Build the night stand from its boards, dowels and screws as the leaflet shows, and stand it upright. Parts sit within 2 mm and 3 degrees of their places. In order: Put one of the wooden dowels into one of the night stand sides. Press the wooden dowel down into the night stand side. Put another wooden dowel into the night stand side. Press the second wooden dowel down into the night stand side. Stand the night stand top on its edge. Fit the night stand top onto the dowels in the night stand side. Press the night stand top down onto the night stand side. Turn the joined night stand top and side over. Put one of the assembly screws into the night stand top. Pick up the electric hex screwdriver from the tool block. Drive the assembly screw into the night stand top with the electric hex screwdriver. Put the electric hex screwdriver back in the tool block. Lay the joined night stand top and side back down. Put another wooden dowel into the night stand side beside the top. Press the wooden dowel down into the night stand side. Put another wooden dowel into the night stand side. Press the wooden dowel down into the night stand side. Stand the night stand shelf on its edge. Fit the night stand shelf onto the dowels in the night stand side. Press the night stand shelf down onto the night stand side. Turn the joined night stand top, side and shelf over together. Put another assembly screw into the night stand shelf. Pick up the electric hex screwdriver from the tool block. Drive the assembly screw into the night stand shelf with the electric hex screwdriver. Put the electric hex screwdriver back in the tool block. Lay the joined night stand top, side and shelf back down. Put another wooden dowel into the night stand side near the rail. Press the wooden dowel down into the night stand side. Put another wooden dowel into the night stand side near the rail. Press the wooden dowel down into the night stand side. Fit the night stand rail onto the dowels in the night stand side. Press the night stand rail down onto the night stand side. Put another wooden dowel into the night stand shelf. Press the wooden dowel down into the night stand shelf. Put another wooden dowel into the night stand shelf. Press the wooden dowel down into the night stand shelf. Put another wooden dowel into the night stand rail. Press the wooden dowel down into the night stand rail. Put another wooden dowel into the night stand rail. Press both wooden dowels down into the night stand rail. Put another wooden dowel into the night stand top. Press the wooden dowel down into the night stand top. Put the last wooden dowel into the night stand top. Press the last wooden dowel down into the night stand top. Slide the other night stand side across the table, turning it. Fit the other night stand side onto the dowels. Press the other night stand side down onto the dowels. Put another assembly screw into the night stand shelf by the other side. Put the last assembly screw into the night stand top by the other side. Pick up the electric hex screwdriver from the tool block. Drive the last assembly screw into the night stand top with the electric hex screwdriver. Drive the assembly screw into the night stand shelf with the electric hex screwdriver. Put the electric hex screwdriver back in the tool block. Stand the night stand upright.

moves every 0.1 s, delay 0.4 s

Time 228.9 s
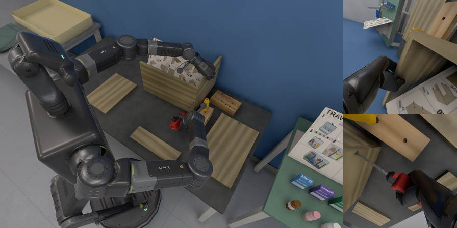C556 R502738403429532562530594485000t516540619i521553620m504543618r488550620l472564609e518673302 L550709456530586542426492567009t516465624i521440626m505442625r488445621l473445609e444651445

R489500485
R488500484i499482493m500499500r501500500l501498500
R491501488
hold
Ri499480491r500497499
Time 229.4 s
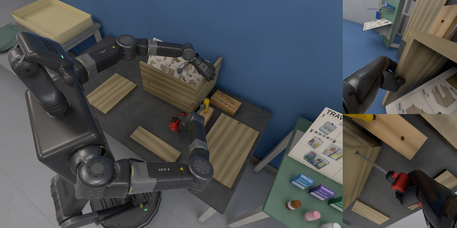C556 R500737401428532562530594486000t517540619i521554621m504543618r488549620l472564609e518673300 L549709454530586541427492568009t517465624i521440626m505442625r488445621l473445609e443651445

hold
R500498500
Ri499481492m501498499r500501500
hold
hold
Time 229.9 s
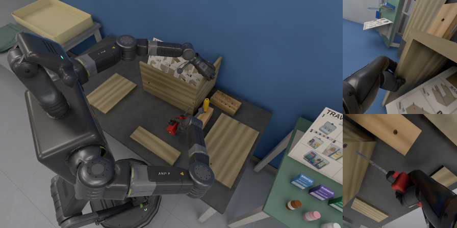C556 R497738397428530563527595487000t517540619i521554621m504543619r488549620l472563609e518674295 L550709455530586542427492567009t517465624i521440626m505442625r488445621l473445609e444651444

Rr500497499l500499500
Lt504453470
hold
Rr500502501l501498500
hold
hold
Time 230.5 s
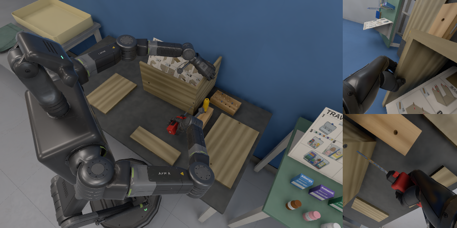C556 R497738397428529563527595487000t517541619i519554621m505544619r488550620l472563609e518674295 L550709455530586542427492567009t517465624i521440626m505442625r488445621l473445609e444651445

Rm500497498r500499499e495512497
Re490524495
Rt505535479r500498499e486530494
Rm499498500l501498500e485529496
Re484528498
Re482528499
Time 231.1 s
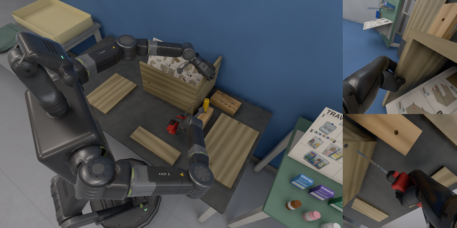C556 R497738397428529563527595487000t517540619i520554621m506544619r488550620l472562609e518675295 L550709455530586542427492567009t517465624i521440626m505442625r488445621l473445609e444651445

Ri500480491m500498499r500501501l501498500e481528501
Re480527503
Re479526505
R500496498501499499500i499482492r500501500l501497499e481521504
R502492493503496497500e491510497
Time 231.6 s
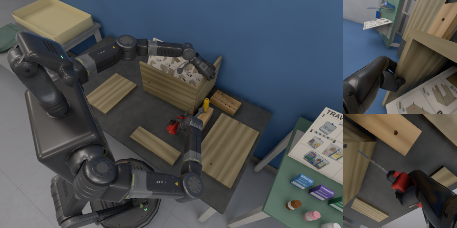C556 R497738397428530563527595487000t517540619i519554621m505543620r488549619l471562609e510689293 L550709455530586542427492567009t517465624i521440626m505442625r488445621l473445609e444651444

R505486486505492494500
R507480480508489492500i500481492m499497498r501496499
R509475476510486490500
R509474476511485489500t505534479r500498499l501499500
R509475477511485489500r499503501
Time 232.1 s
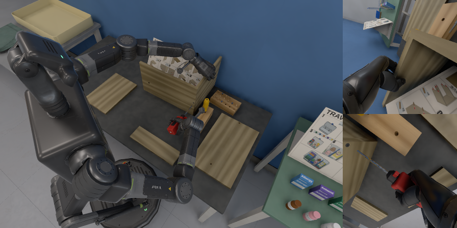C556 R498736396427530561530595490000t517541619i520554620m505544619r488551620l472561609e502699293 L550709455530586542427492567009t517465624i521440626m505442625r488445621l473445609e444651444

R508477479511485489500
R507478480511485489500r500501501
R507479481511485489500r501499499
R506479481511485489500
R506480482510485489500
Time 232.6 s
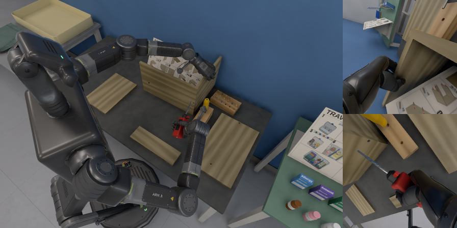C556 R502726384419533549545588514000t517541619i520554621m504543618r488550620l472562609e505696283 L550709455530586542426492567009t517465624i521440626m505442625r488445621l473445609e444651444

R506481482510486489500r500497499
R506482484511486488500
R505483484511486488500
R504483485510486488500t504534480r500501500l500498500
R504484484510486488500
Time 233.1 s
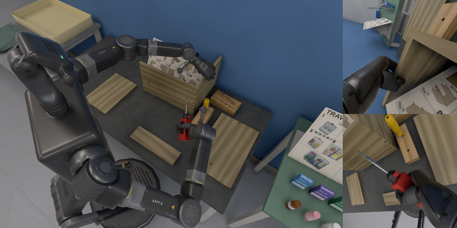C556 R505717375416541534553575541000t517541619i520554621m504542618r488550619l472562609e507692274 L550709455530586542426492567009t517465624i521440626m505442625r488445621l473445609e444651444

R504485485511486487500
R503486485511486487500t504534479r500498500l501497500 Lt503453470
R503486486510486487500
R503486486510486487500
R502487486510487487500r500503501l502496499
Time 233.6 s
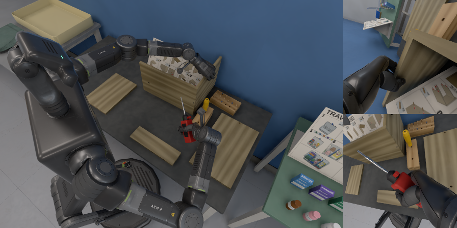C556 R508710367418553523553554565000t517541619i520554621m504543618r488549619l471562609e508688268 L550709455530586542426492567009t517465624i521440626m505442625r488445621l473445609e444651444

R502488486510487487500t504534480r500504502
R502488485510487487500r500502501
R502488486510487487500r500499499l501497500
R501489486509487486500
R501490486509486486500
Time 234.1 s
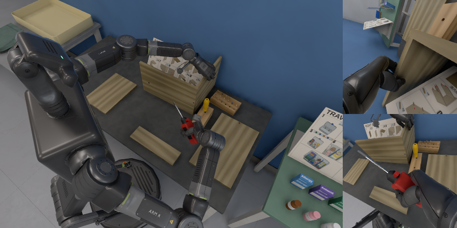C556 R510705360427566516546531584000t517541619i520554621m504543618r488550620l471561609e507686261 L550709455529586542426492567009t516465624i521440626m505442625r488445621l473445609e444651444

R501491485509487486500r501498499
R501491485510487486500
R500491485510487486500
R500491486510486486500
R500492486509487486500
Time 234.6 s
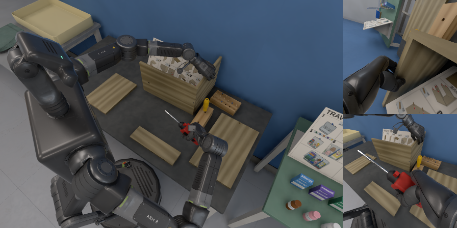C556 R511701353440579512530508595000t517540619i520554621m504542618r488550619l470561610e506684256 L550709455530586542426492567009t516465624i521440626m505442625r488445621l473445609e444651444

R500493486509487486500
R500493485509488486500
R499494484510487486500t503534480m501499500r500498499l502496499
R499494484509487486500
R499494484509487486500
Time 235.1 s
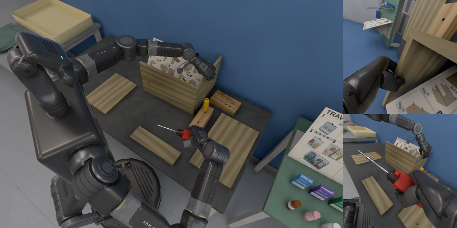C556 R513698346457589514508488599000t517540619i520554621m504542618r488549619l471561610e503682249 L550709455530586542426492567009t516465624i521440626m505442625r488445621l473445609e444651444

R499495484509487486500m500499500r500500501
R499496484510488486500
R499496484510488486500r500502501
R499495484510487486500r500503501e490494485
R499496484509487486500
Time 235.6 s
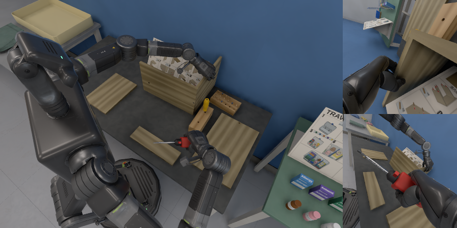C556 R513696339475594522482473595000t517540619i520554621m505543619r488547618l471560609e499680242 L550709455530586542426492567009t516465624i521440626m505442625r488445621l473445609e444651444

R498496484510487486500m500498499r500498499
R498497484510488486500
R498497484510488487500
R498497484510488486500
R497497484510487486500r500501501
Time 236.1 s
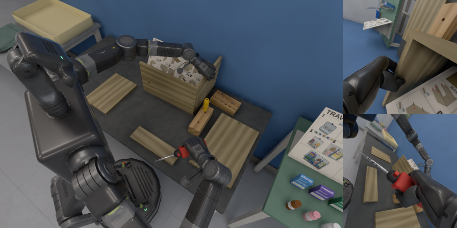C556 R514695332492594534456466583000t517540619i520554621m505543620r488551620l471560609e494678235 L550709455529586542426492567009t516465624i521440626m505442625r488445621l473445609e444651444

R497498484510487486500
R497498485511488487500
R497498486511488488500
R497498486511488488500r500501500
R497497487511488487500
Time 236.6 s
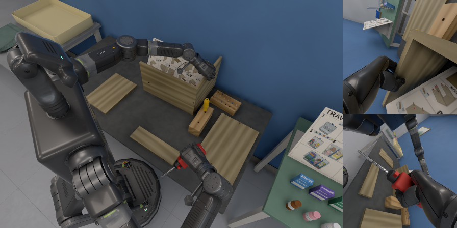C556 R514694325504587550432466565000t517540619i520554621m505543620r488549620l471560609e487678229 L550709455530586542426492567009t516465624i521440626m505442625r488445621l473445609e444651444

R496497488512488487500
R495497489512488488500t502534481r500498499
R495497490512488489500e492511503
R496497492513488489500e494510504
R495497493513488489500e495507502 Lt502453471i498531484
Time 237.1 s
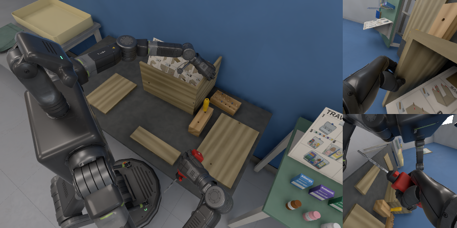C556 R513693319510574567415472544000t517540619i520554621m505543620r488550620l471560609e480683227 L550709455529586542426492567009t516465624i521440626m505442625r488445621l473445609e444651444

R494496495514488490500t502534480m499498498r500501501e496506502
R494495497514489490500e498507504
R493494500515489491500
R493494502512490492500m501498499r500501500
R495495502507494495500
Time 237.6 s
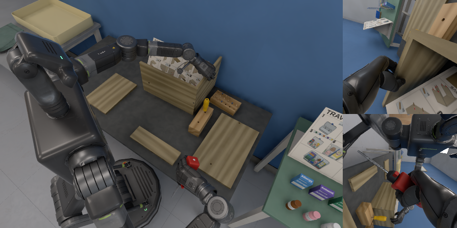C556 R512692315507555583404482520000t517540619i520554621m505543620r488549619l471560609e475689229 L550709455530586542426492567009t516465624i521440626m505442625r488445621l473445609e444651444

hold
Rm499499500r500498499
hold
R499499500
Rm500497498
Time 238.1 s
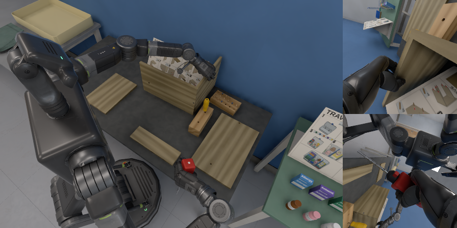C556 R509689315500537593400492503000t517540619i520554621m506543619r488550620l471560609e474694232 L550709455529586542426492567009t516465624i521440626m505442625r488445621l473445609e444651444

R498498501501498499500r500501500
R495495504507495497500
R492492508513491494500
R489490513517490494500r500498499
R490490515516491494500
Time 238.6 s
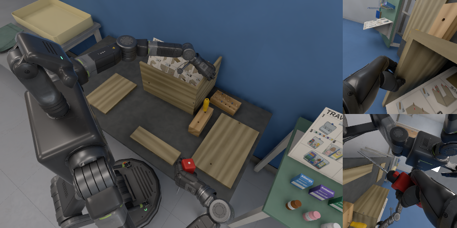C556 R509689315500537593400492503000t516540619i520554621m504542618r488549619l471560609e474694232 L550709455529586542426492567009t516465624i521440626m505442625r488445621l473445609e444651444

R491492514513493496500
R493493510508495497500r500500501
R496496505504497498500
R498497501r500502501
Rr500503501
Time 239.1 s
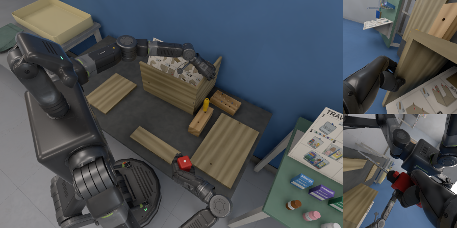C556 R506685320490516598401502489000t517540619i520554621m504542618r488548619l471560609e475699238 L550709455529586542426492567009t516465624i521440626m505442625r488445621l473445609e444651444

hold
Rr500499500
hold
R498499501
Rt502534481m501499500r500502500l501497499
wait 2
Rm499500500r501496498 L497496497t502455473i498529485r500506497
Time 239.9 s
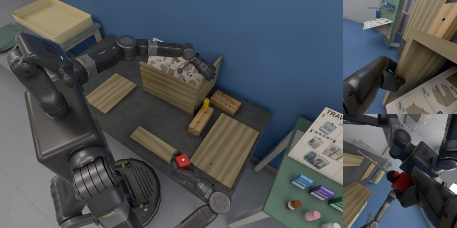C556 R505684322486510599401505486000t517540619i520554621m504542618r488550620l471560609e476702242 L550709455529586542426492567009t516465624i521440626m505442625r488445621l473445609e444651444

L494493492501500499500t500461479i498525488m500514492r500505498e493489507
L490489486502500498500t499465483i498523490m500513493
R497498500m500497499r500499500 L485484480504500497500t498468485i498522491m500512494r501504498
Re501497498 L479480472504500497500t497469486i495517493m501511495
Rm501497498 L475474465505500496500t495469487i494514495m501509496
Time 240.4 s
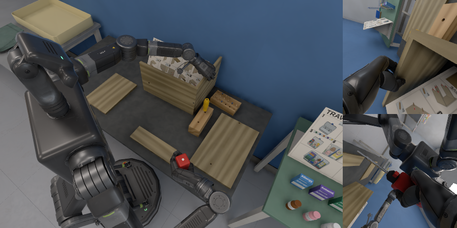C556 R505684322486510599401505486000t516540619i520554621m505543619r488549619l471560609e476702242 L550709454529586542426492567009t516465624i521440626m505442625r487445621l473445609e444651444

Rr500501501l500498500 L473476461505500496500t496471488i500518493m501509496r500503499
L473481460505500496500t496472488i500517493r500502499
Rm500499500 L474487459505500497500m500509496
L474492459505500497500t496472488i499515494m500508496
L474497458505500497500
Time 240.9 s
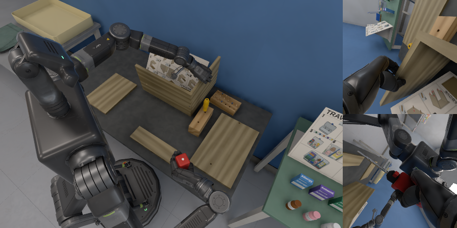C556 R504684322486510599401505486000t516540619i520554621m504542619r488548619l471560609e476701241 L541703443533581548426491567010t516467625i521441626m504443625r488445621l473445609e437640451

L474500460504500498500t496472489i498513495m501507497r500501500e499504501
L475505460504500498500m501506497e504506498
Rm501498498l501497500 L476508461505500498500t498472489e508511496
L477513462505500497500i498513495e511516494
Rm500499499 L478517463505501498500e513519492
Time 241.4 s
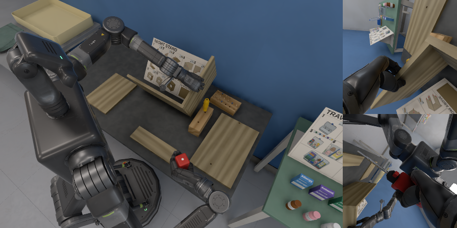C556 R504684322486510599401505486000t516540619i520554621m504543619r488549620l471560609e476701241 L529698424538574555425490566010t515468625i522442625m503444624r487445620l473445609e431635454

Ri500482493m499501502l501496499 L479522466505501498500t501471489e515521490
L480526468505500498500e518523487
Ri500481492m500499500 L480530471505500498500e518526486
Rt502533481i500480491m500497498 L481531474505499498500i498515494e519527483
L482530475506499497500i498518493m500509497e519529481
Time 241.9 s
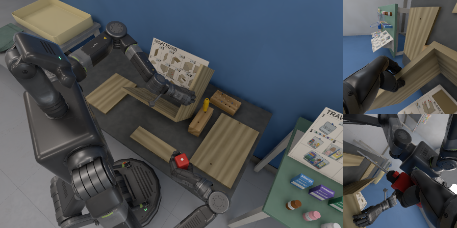C556 R504684322486510599401505486000t517540619i520554621m505543619r488549620l471561609e476701241 L518702406543567560425489565011t513468625i522442625m504444624r487445621l473445609e434639453

L481528474506500497500e518531478
Ri499482493 L481530473506500497500t498475489i499520492e517532477
L482532476505500497500e514532476
L486526482504500497500e510526480
L490518488e506519486
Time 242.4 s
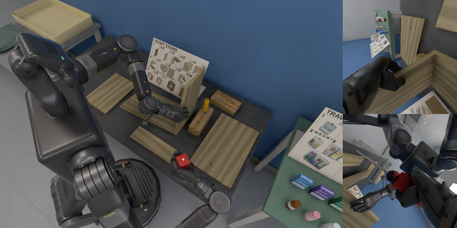C556 R505684322486510599401505486000t517540619i521554621m505543619r488549620l471560609e476701241 L509716392545560566424487564010t516466625i522439626m504442625r487445621l473445609e442651446

Ri499480491 L493511493502500499500e502515491
L494508495e499515494
L494508495e498512496
Ri499482492r500499499 L494507496500501501500e499507498
hold
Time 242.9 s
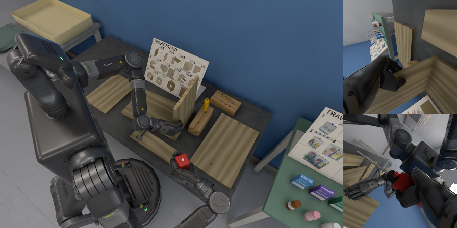C556 R504684322486510599401505486000t517540619i520555622m505543619r488549620l471560609e476701241 L504728383548553570423487563010t517466624i523439626m503443625r487445621l473445609e448665436

hold
hold
L495506498t501486496i499509497m501504498r500501500
Lt501500500i500500501m500501500r500501500
Lt500501500i500499500m500499500r500499500l500499500
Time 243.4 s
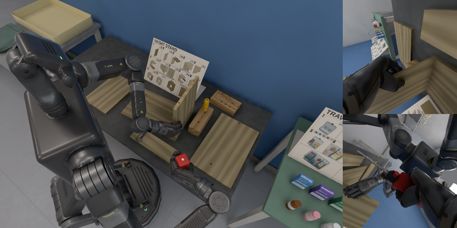C556 R504684322486510599401505486000t517540619i520554621m505543619r488548619l471560609e476701241 L503729383549551571423487562011t513467624i523440626m503443625r487445621l473445609e447669435

Lt501501500i500499500m500498500r500498500l500498500
Lt500501500i500499499m500498500r500497500l500497500
Lt500502499i500498499m500498499r500497500l500496500
Lt501507500i499493499m500492500r500490500l500491500
Lt502509500i499490499m500489500r500489500l500485500
Lt502507500i499492499m501491500r500489500l499488500
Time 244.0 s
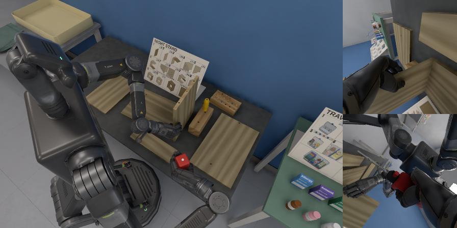C556 R504684322486510599401505486000t517540619i520554621m505543619r488548619l471560609e476701241 L502730382549552570423486563015t512469625i523437627m503441626r487443621l473445609e447669434

Li499498500l500492500
L500499501t501501500
hold
Ll500499500
hold
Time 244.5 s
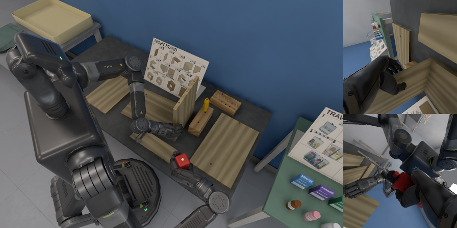C556 R504684322486510599401505486000t517540619i520554621m505543619r488548619l471560609e476701241 L502731382548552570424486563034t514477624i522427625m503430626r487431621l473430609e447669435

Lt500499500
hold
hold
hold
hold
L499500502
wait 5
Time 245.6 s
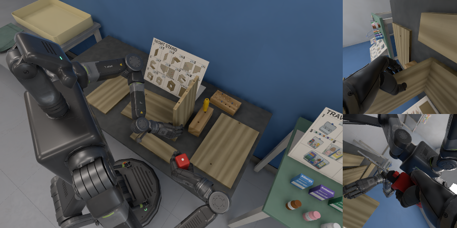C556 R504684322486510599401505486000t517540619i520554621m505543619r488548619l471560609e476701241 L502731382548552570424486563034t515478624i521428626m504429625r487428621l473426609e447669435

hold
Rt501533482m500497498r500499499
hold
R500499502
R504502510500503500500t501533481i500482492m501496497r500500501l500497500 L499499500
R510505520502507499500 L498498499
R516509533504511499500i500482493m501497498l501496499 L497496497
R522511543505515498500i499484494m500499500r500501501l501495499 L496495496e499505499
R524513549505517499500 L496495495e497509499
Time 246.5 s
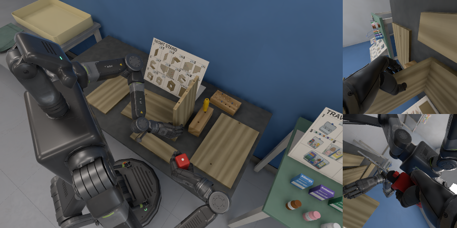C556 R504684322486510599401505486000t516540619i519554621m504542618r488547618l471560609e476701241 L502731382548552570424486563034t515478624i521428626m504429625r487428621l473426609e447669435

R525512551504518499500t501533482i501480492m501497499r500502501 L496495496e496510500
R524512551504518500500i502479491 L496494496e498507498
R523511552503518500500m501497498r500503501l501497500 L496495496
R522510553503518501500r500501500 L496495495
R521509553502518501500i500481491 L496495495
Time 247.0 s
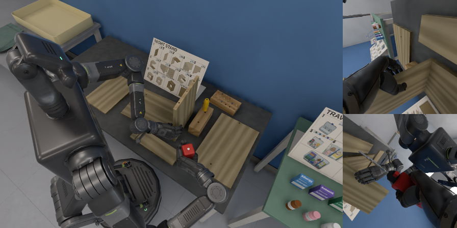C556 R513689338505504600400507504000t516540619i518555621m504542619r488549620l470559609e476708251 L501730381548552570424486563034t515478624i521428626m504429625r487428621l473426609e447671435

R519509554501518501500i500481492r500498499l501495499e497510533 L495494495
R518510555500518502500e498508534 L495494495
R517510555499517503500 L495495495
R517510555497517503500 L496495496
R517509556496517503500 L496495495
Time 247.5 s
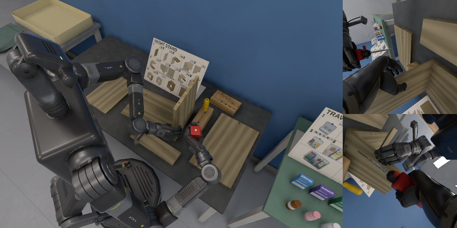C556 R526695363533498595406505533000t516540619i520554621m504542618r488551620l470560610e475716268 L500728378548552570424486563034t515478624i521428626m504429625r487428621l473426609e447673434

R517508555495516503500e512495532 L496494495
R515508549494514503500e522489521 L495494495
R514506540494511503500e524487517 L495494495
R511504528495508502500e519489513 L496496495
R508502519497505502500t500533481i501480491m501499499r500501500l502495499e516490508 L497496496
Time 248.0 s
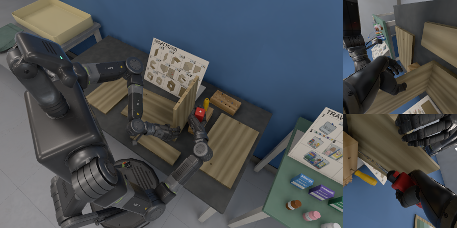C556 R537701389558501582418502558000t516540619i519554621m504542618r488549620l470559609e476718286 L498725376548552570424486563034t515478624i521428626m504429625r487428621l473426609e448673432

R503500510498503501500e511493502
R501499503m500499500r501500500e506496500
Rt502533482i500482493m499499500r500498499l506495499
Rr500497499
hold
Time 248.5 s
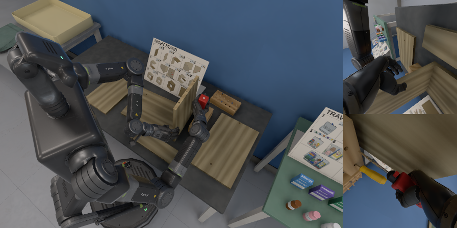C556 R544705406570510571429504570000t516540619i519554621m505542618r488549620l470559609e485713295 L496724374548552570424486563034t515478624i521428626m504428625r487428621l473426609e449673431

Rt501533481i499482492r500501501l502496498
Rr500503501
hold
Ri500481492r500499500l502499500
Rr500496499l502500500
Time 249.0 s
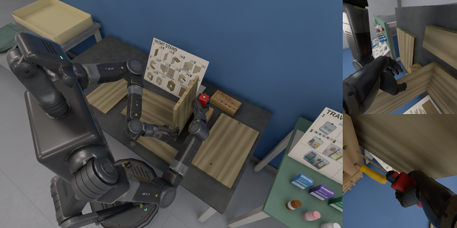C556 R544705407571510570430504571000t517540620i521554621m505543619r488548619l473561610e486712294 L496723374548552570424486563034t515478624i521428626m504428625r487428621l473426609e449673431

R499498500500500501500
Ri498483493r500503501
Rr500505502l500498500 L499499499
Rr500503501
Rt502533482r500496498
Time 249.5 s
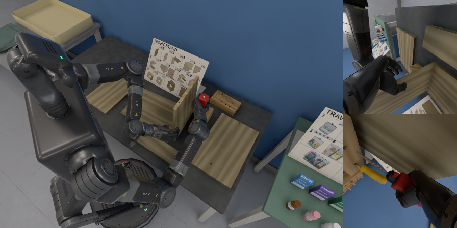C556 R545705407571510570430504571000t516540619i522554621m504543619r488549620l473561609e486712294 L496723374548552570424486563034t515478624i521428626m504428625r487428621l473426609e449673431

hold
hold
Rm500498499r500501501
hold
hold
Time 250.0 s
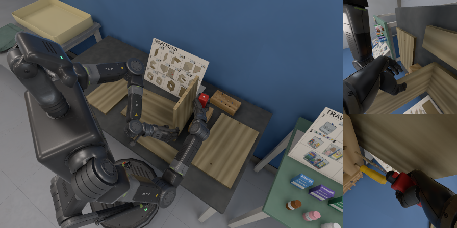C556 R545705407571511570430504571000t516540619i522554621m504543619r488551621l473562609e486712295 L496723374548552570424486563034t515478624i521428626m504429625r487428621l473426609e449673431

Rr500502501l499497499
hold
R499499500
R499501501t502533481m501498498r500499499
R500503501
R500505502
R500506502500500499500m500499500r501497499l498498500
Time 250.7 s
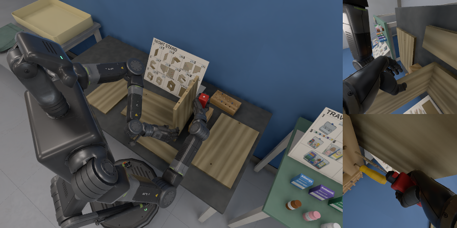C556 R545705407571511570430504571000t517540619i522554621m504543619r488552621l473562608e486712295 L496723374548552570424486563034t515478624i521428626m504428625r487428621l473426609e449673430

R500507502
R500508501
R500509501t503533481i497482492m500498499r500501500l498497500
R499511500
R499516500e501499497
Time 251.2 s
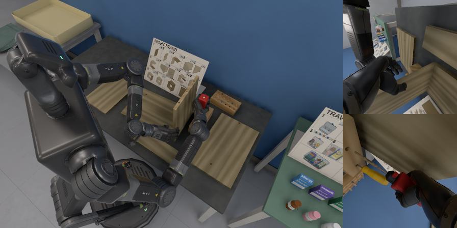C556 R545707408571510570430504571000t517540619i522554621m505543618r488551620l473562608e486712295 L496723374548552570424486563034t515478624i521428626m504428625r487428621l473426609e449673430

R499521500r500498499l499496500e502499496
R499529499r500496498e498502499 L499499500
R499538499t505535478l501496500e490507503
R498544499e484510504
R498548499e481511504
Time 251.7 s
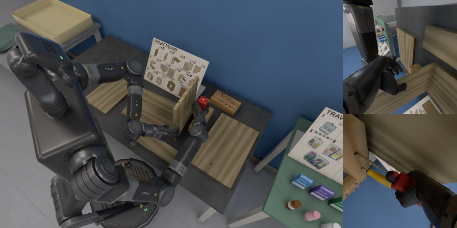C556 R545712408571509570430504571000t517540619i522553621m505543619r488551620l472562609e485713295 L496723374548552570424486563034t515478624i521428626m504428625r487428621l473426609e449673430

R504502503499500501500
R502493501
hold
Rt505534480r500500501l502495499
R497494499 L496498498
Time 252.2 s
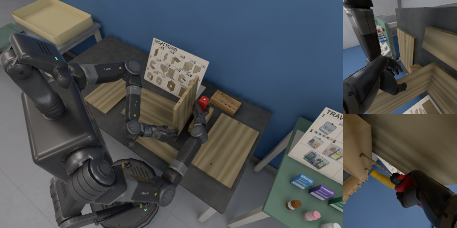C556 R546716409572510569430504571000t514540619i522553621m505544619r488548619l469563610e487712296 L495723373548552570424486563034t515478624i521428626m504429625r487428621l473426609e449673431

R498496500501500498500
Rr500502501l501496499
hold
R499498500
Rt504534480r500498499l500497500 L499499500
